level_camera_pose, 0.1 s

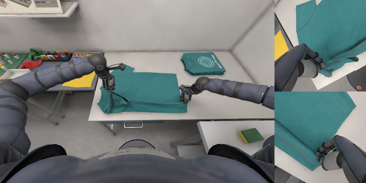R 332 649 312, 3 87 -49, -7 49 87, 0, tips 15 51 119, 23 57 126, 4 58 126, -12 50 122, -28 52 109. L -154 519 327, 0 86 -50, 0 -50 -86, 0, tips 13 -53 119, 21 -49 123, 2 -56 125, -12 -50 122, -27 -51 110. Base. Head 0 58. Camera 1533, 0 85 53, 100 0 0
R583662328503587451493549587000t500500500i500500500m500500500r500500500l500500500 L462630332500586450500450414000t500500500i500500500m500500500r500500500l500500500 B500500500 E500500

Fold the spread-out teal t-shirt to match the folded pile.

R583664331504587451493549587000t506526482i496475488m501486493 L462635337500587450500450413000t508475484i499517491m502512494
